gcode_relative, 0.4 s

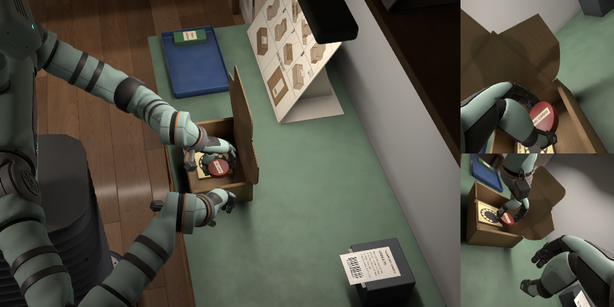R 484 -252 955, 14 12 -98, 75 64 18, 31, tips 12 17 104, 17 61 105, 4 61 105. L 515 -72 897, 0 1 -100, -96 -26 0, 47, tips 12 -9 105, 18 -68 105, 3 -68 105. Base. Camera 363 -1068 2095, 12 65 -75, 98 -19 -1

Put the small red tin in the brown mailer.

T1 G91 G1 X0.0 Y0.0 Z0.0 A0.0 B0.0 C0.0 S31.4
T2 G91 G1 X-0.8 Y-0.5 Z-53.7 A-0.3 B-0.1 C0.0 S31.4
T2 M100 (thumb) 1.7 0.1 -0.7
